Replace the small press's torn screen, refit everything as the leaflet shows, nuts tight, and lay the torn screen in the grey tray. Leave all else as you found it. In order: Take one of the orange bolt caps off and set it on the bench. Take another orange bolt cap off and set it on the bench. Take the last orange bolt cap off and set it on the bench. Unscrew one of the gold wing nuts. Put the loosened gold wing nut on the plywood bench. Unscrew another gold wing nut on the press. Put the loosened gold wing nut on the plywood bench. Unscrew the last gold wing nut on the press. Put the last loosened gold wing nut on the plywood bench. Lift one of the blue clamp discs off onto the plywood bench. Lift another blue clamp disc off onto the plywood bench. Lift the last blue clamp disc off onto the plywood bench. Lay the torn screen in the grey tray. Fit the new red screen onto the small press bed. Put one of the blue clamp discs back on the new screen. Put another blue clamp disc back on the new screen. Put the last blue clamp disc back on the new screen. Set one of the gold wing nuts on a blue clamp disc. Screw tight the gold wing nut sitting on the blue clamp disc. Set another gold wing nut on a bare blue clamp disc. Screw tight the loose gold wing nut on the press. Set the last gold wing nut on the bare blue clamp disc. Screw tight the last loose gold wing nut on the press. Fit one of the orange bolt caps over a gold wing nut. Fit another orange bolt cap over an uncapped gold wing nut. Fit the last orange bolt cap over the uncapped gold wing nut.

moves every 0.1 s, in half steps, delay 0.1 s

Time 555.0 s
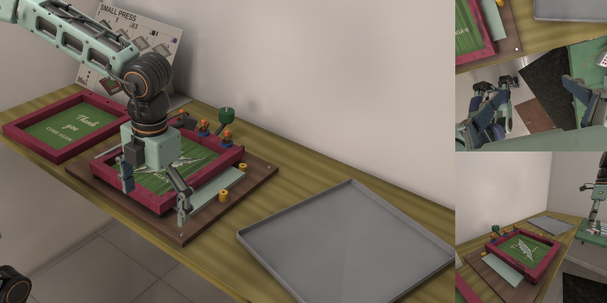C534 R468657432500600500579500438138e389564463

hold
R500494500
R500480500e500482500
R500464500e500464500
R500454500e500456500
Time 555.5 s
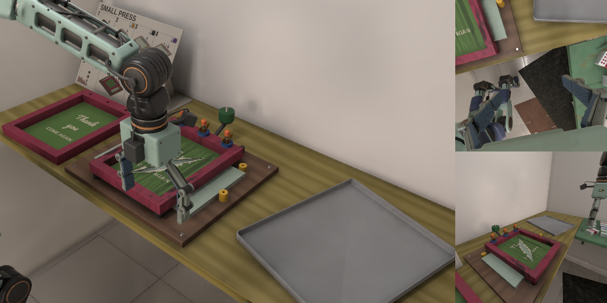C534 R468654432500600500578500438138e388563463

R500454500e498458499
R500462500e500460500
R500478500e504468501
hold
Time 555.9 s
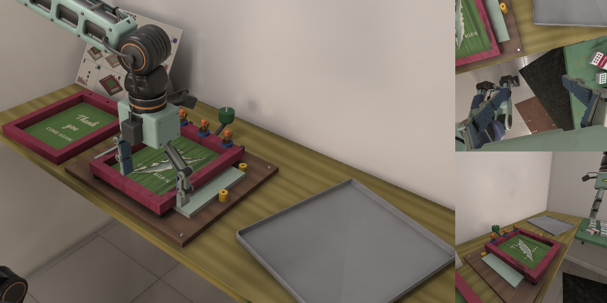C534 R467645432500600500579500438138e388554463

hold
hold
hold
R500498500
B501499500
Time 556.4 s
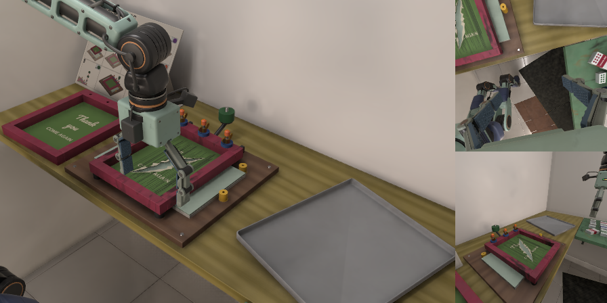C534 R467645432500600500579500438138e389552463

B503496500
B507490500
B512484500
B516480500
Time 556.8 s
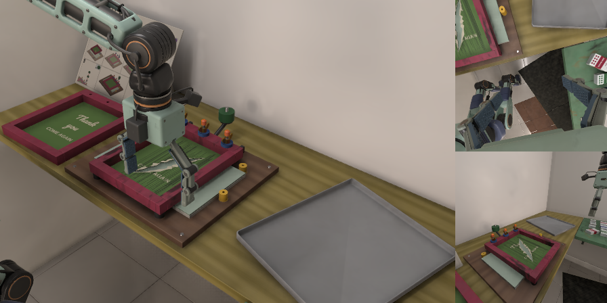C534 R471645432500600500579500438138e391552463

B519476500
B522472500
B524468500
B527466501
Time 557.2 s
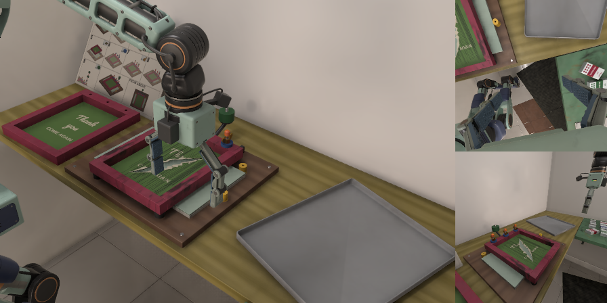C534 R485645432500600500579500438138e404552463

B528464501
B528463500
B528464500
B528465500
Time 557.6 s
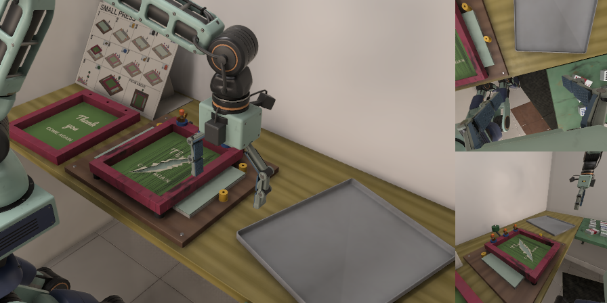C534 R507645432500600500579500438138e429552463

B526467500
B524469500
B521472500
B518476500
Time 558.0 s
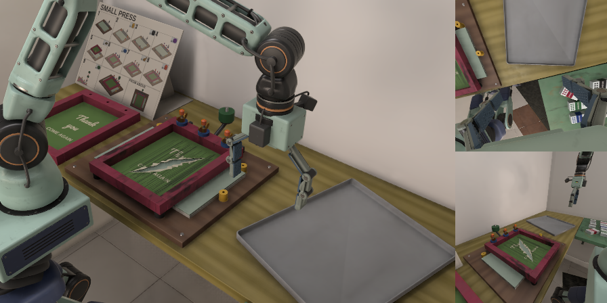C534 R523645432500600500579500438138e442552463

B515481500
B511485500
B507490500
hold
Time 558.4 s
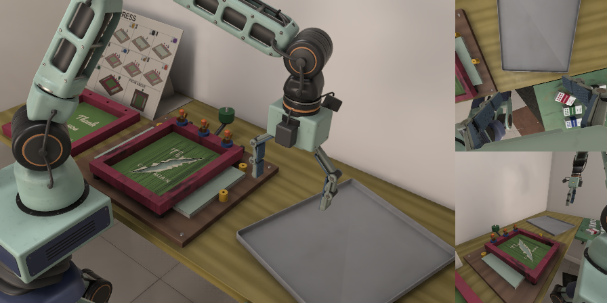C534 R533645432500600500579500438138e453552463

hold
hold
hold
hold
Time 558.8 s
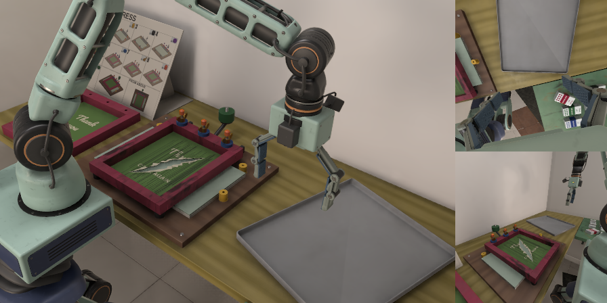C534 R533645432500600500579500438138e455552463

R494502517500492500460
R488504538500484500460
R480508567500472500460
R473510592500460500460
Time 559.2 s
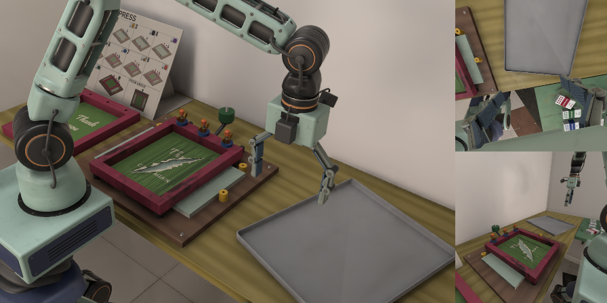C534 R532645438500600500583500445127e452551464

R467510605500454500460
R466510607500452500460
R469512606500452500460
R468512607500454500467
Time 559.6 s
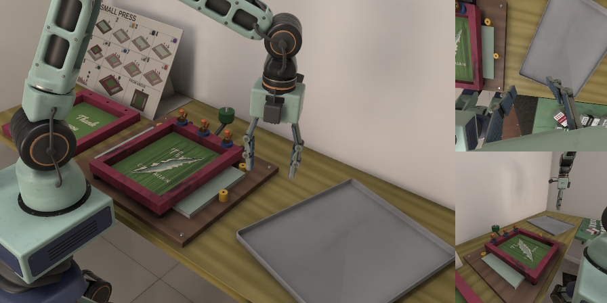C534 R524648460500600500597500477070e443547466

R467512609502454501500
R465512609501452503500
R466512607502452501500
R466512607500454500500
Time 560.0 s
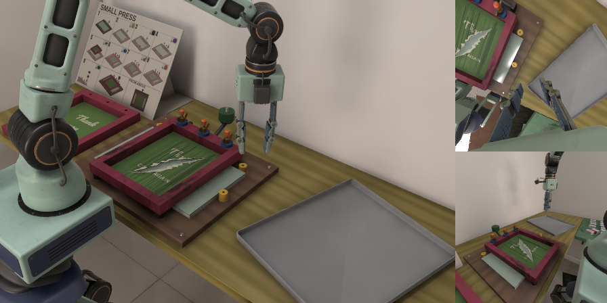C534 R517651484500600499599500513045e438546469

R466512607500452500500
R467514609502452501500
R467512609502452501500
R468512607502454501500
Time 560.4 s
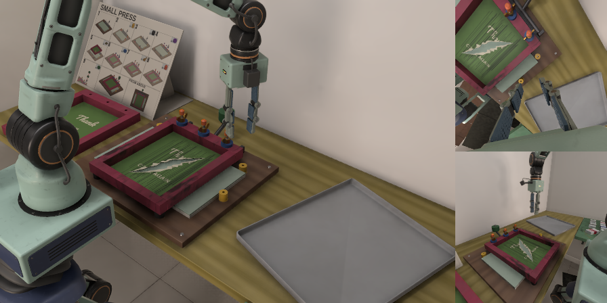C534 R509653507500600500588500547045e437546473

R469512604502454501500
R469512599502456501500
R475508576502468501500e501512532
R484504550502478501500
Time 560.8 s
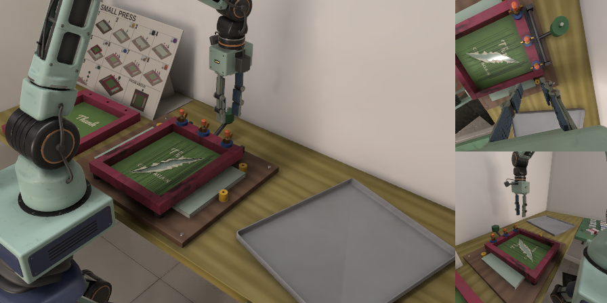C534 R502656529500600499568501573045e438549481

R494502523
R500500506501498498500
hold
hold
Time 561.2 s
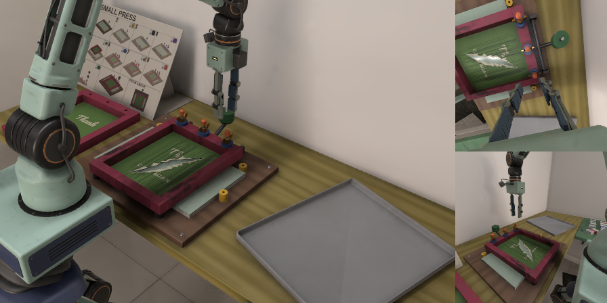C534 R501656533500600500563500578045e438550484

R500500500
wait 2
R491502507
R480506520
R463510538
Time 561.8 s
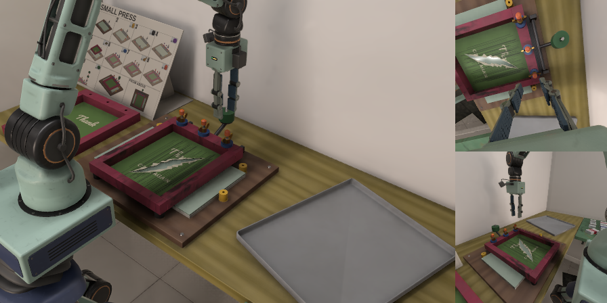C534 R500656534500600500563500578045e438550484

R448514551
R438516561
R432516565
R432518565
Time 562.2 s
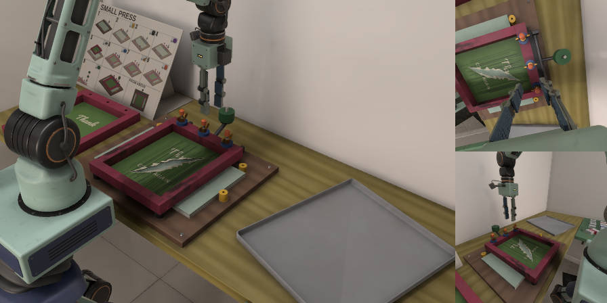C534 R490659544500600500563500578045e435551487

R435522564
R440526561
R444528554
R461524539
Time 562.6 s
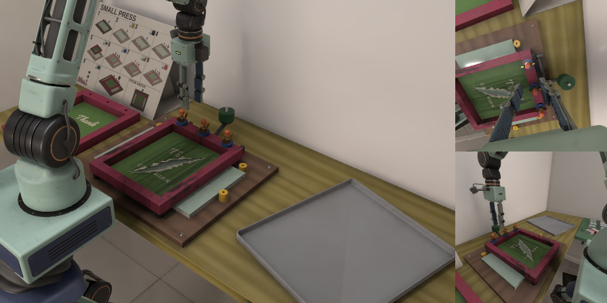C534 R476664558501600499563500578045e432553494

R475516523
R490508511
hold
R500500500
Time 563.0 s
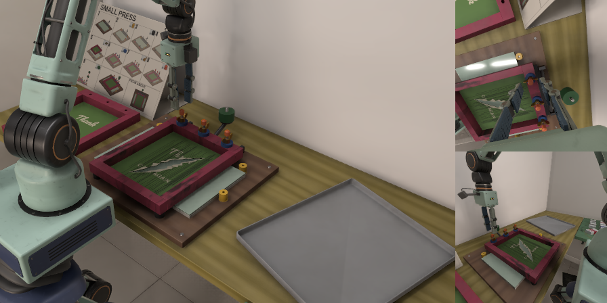C534 R469668564501600500563500578045e430555498

hold
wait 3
R501510498500500500484
R501520498
R501528498
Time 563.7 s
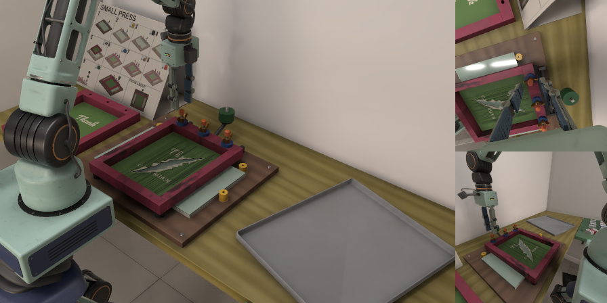C534 R469668564500600500563500578043e431555498

R499528497500502500500
R499522497
R500512500502500501479
hold
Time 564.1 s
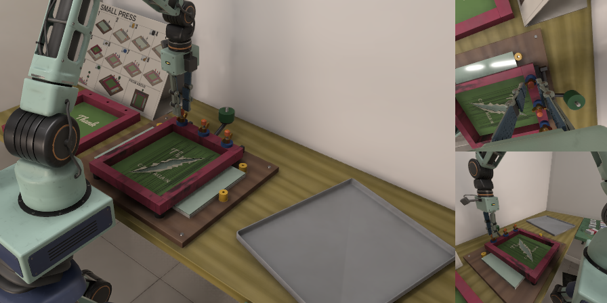C534 R469674563500600500564500577029e432556500

R501500498500498500500
hold
hold
hold
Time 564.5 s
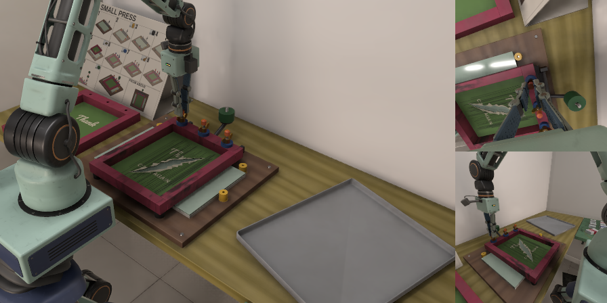C534 R469675563500600500563500578015e432556500

R500498500
R500490500e491498501
R500480500
R500466500
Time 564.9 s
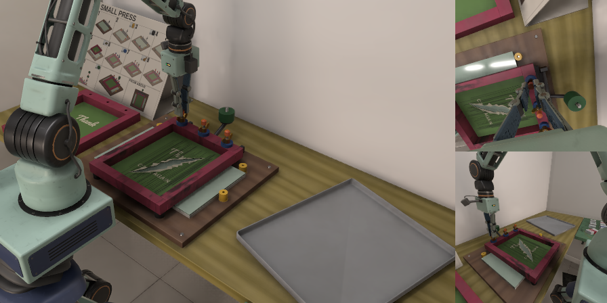C534 R469675563500600500563500578014e431556500

R502454501
R513462511
R527484527
R543494545
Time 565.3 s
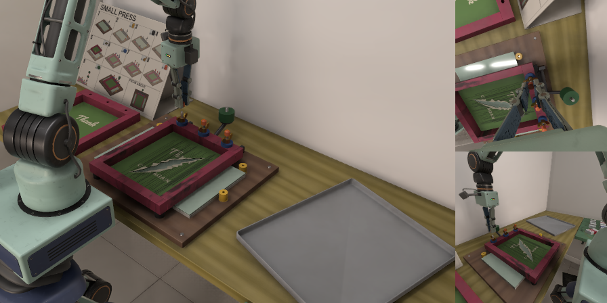C534 R470667564500600501563499578014e430555498

R558498557
R563516563
R558534557
R541560540
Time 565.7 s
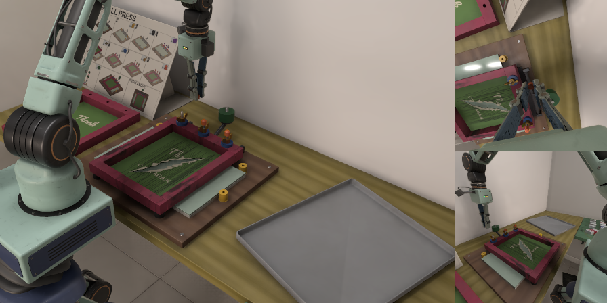C534 R482668576500600499563501578014e438564508

R525580524
R510592512
R503592503
R500584500
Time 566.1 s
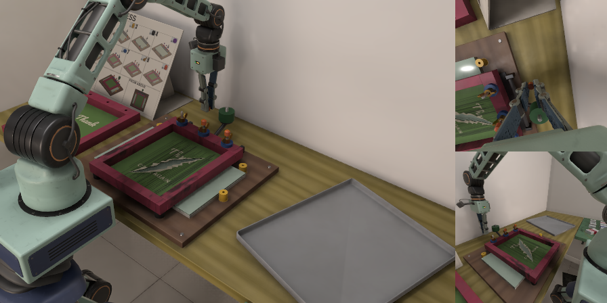C534 R488686582500600500563500578014e445578517

R500568500e503528520
R498546499
R498526499
hold
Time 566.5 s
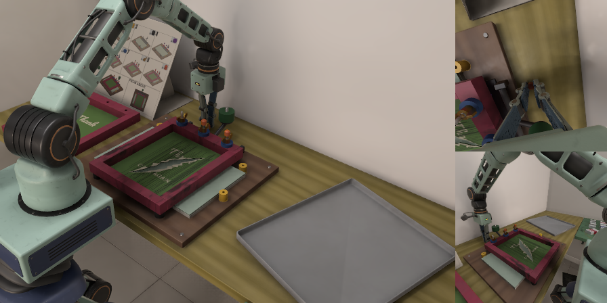C534 R488698582500600500563500578014e446582520

hold
R500502500500500500514
hold
hold
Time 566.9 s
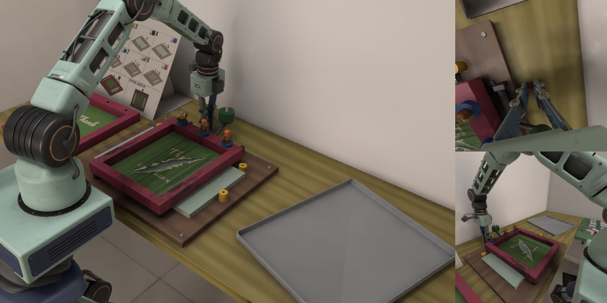C534 R488699582500600500563500578015e446582520

hold
R500498500
R500480500
R500454500
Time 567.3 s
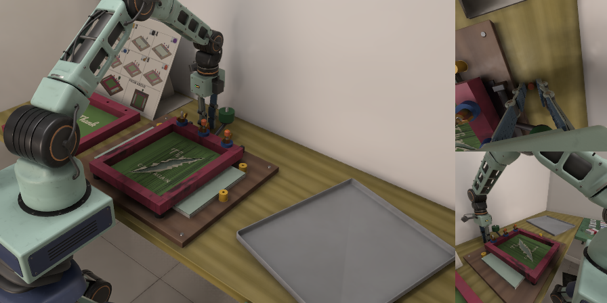C534 R488699582500600500563500578028e446581520

R500422500
R499400496
R499392485
R499398468
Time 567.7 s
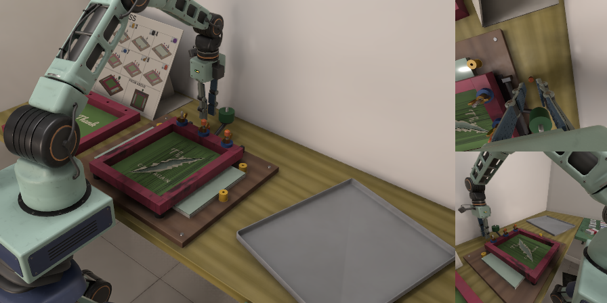C534 R488684582500600501563499578028e444575516

R498428435
R495458407
R494482392
R493496394
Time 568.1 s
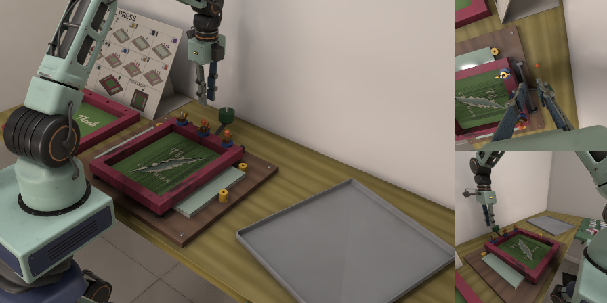C534 R487668569500600501563499578028e440561503

R495504420
R497504448
R498504476
hold
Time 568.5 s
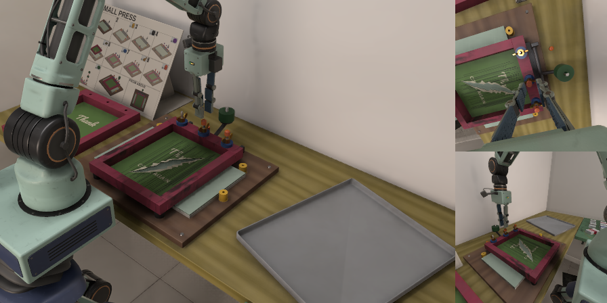C534 R486668551500600501563499578028e437553492

R500500500
hold
hold
hold
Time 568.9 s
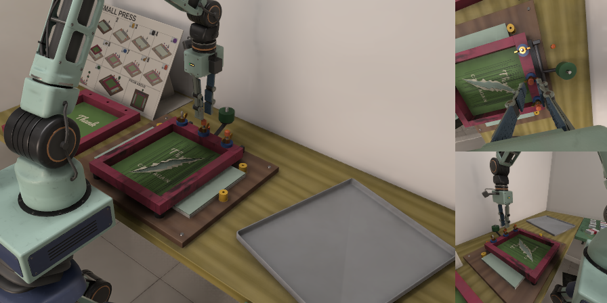C534 R486668549500600500563500578028e437553492

hold
R499510502
R499520502e499508515
R500528500
R500528500500502500500
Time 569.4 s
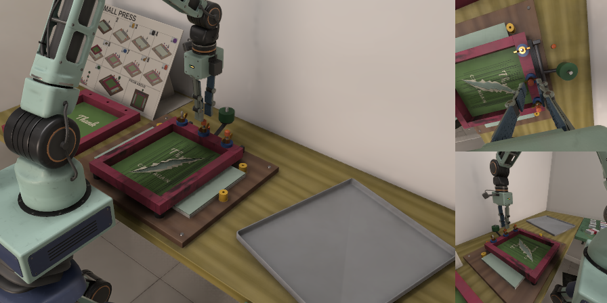C534 R486670550500600500563500578028e437554493

R500522500
R500512500500500500479
hold
R500500500500498500500
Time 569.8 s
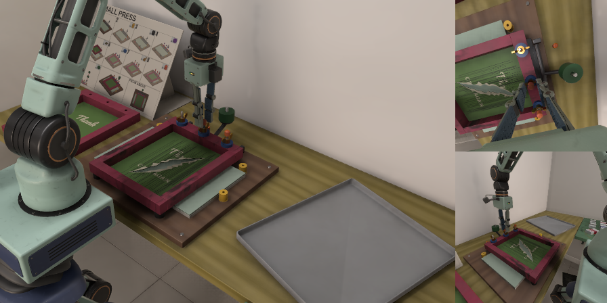C534 R486675550500600500563500577027e438555495

hold
hold
hold
R500498500
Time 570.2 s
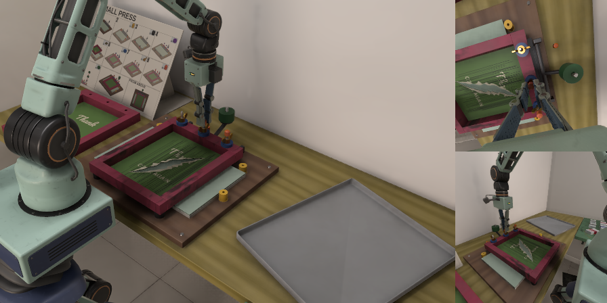C534 R486675550500600500563500578015e438555495

R500490500
R500480500
R500466500
R504454501
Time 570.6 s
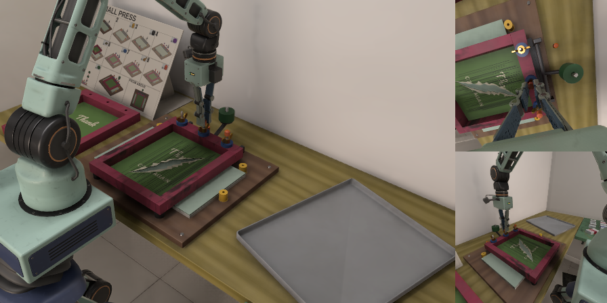C534 R486675550500600500563501578014e438555495

R517472506
R540486514
R564492523
R580498531
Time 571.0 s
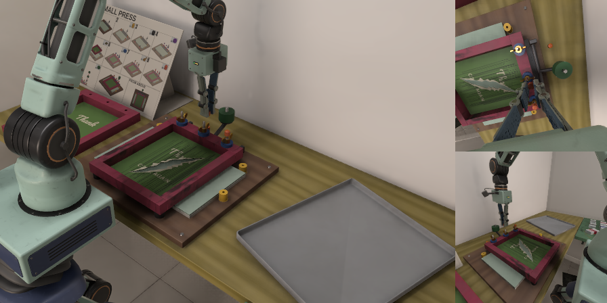C534 R490667551500600500563500578014e438555494

R588510534
R585526530
R568552524
R545578516
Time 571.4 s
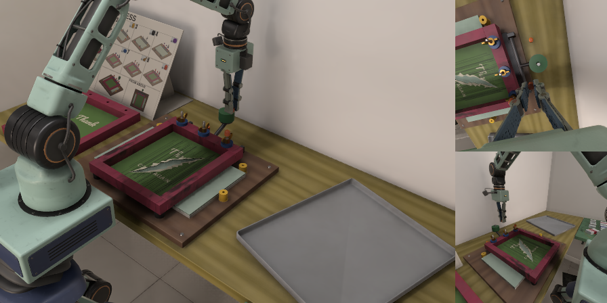C534 R508669558499600499563501578014e450566502

R520592509
R505596504
R499588502
R498572499e508530520
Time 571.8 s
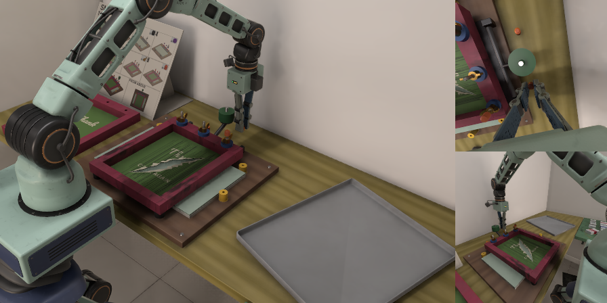C534 R514688561499600500563501578014e458577508

R499548497
R500526500
R500510500
hold
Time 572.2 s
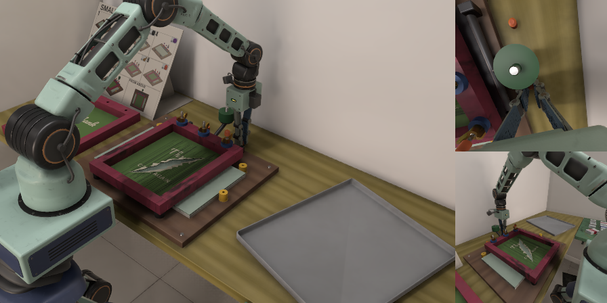C534 R514699560500600500563500578014e459582511

hold
R500500500500500500514
hold
hold
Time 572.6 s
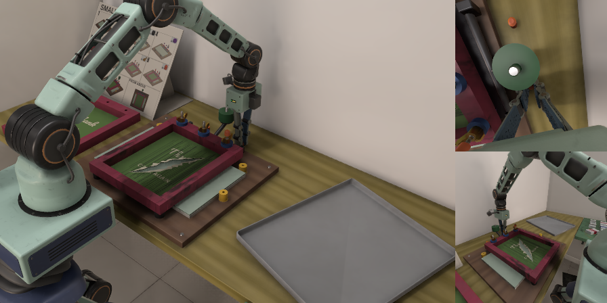C534 R514699560500600500563500578017e459582511

hold
R500488500
R500468500
R500442500
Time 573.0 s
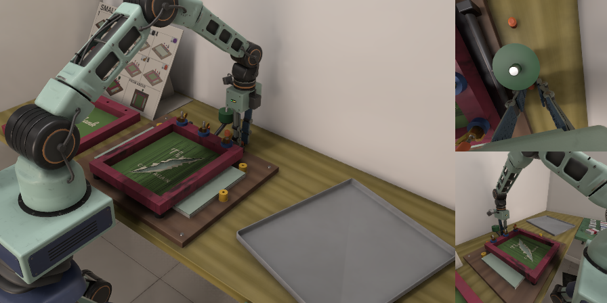C534 R514699560500600500563500578028e459581511

R500416500
R498402495
R492400487
R484414467
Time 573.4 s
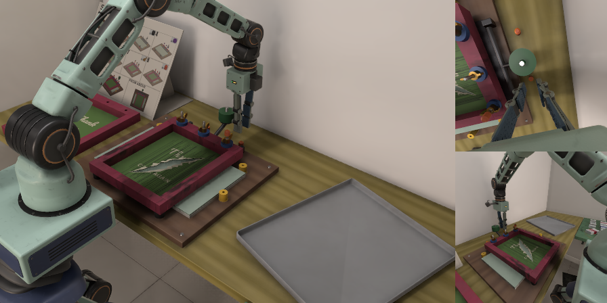C534 R514682560500600501563499578028e456573506

R472438441
R464464421
R461486414
R466500424
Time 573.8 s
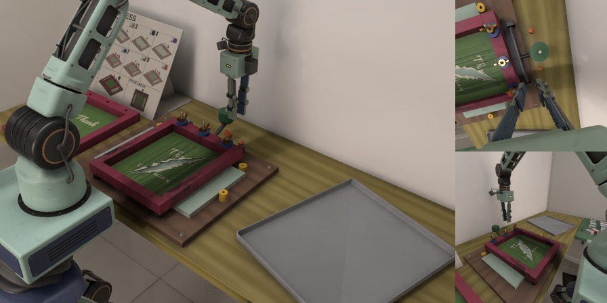C534 R508667546500600501563499578028e446558493

R475504444e476476477
R487504472e486488493
R494504492
hold
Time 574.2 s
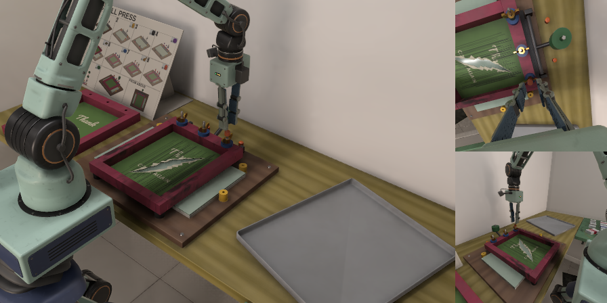C534 R503668536500600501563499578028e443554489

R500500500
hold
hold
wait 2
R500510500
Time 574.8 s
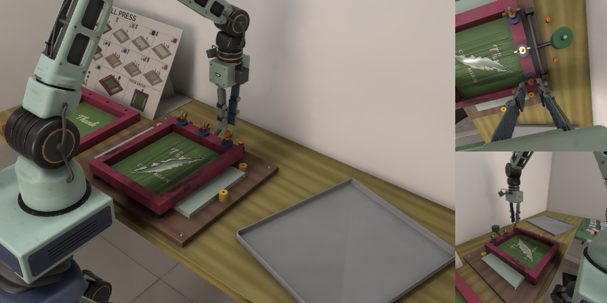C534 R503668536500600500563500578028e443554489

R500520500
R500526500500502500500
R500528500
R500522500
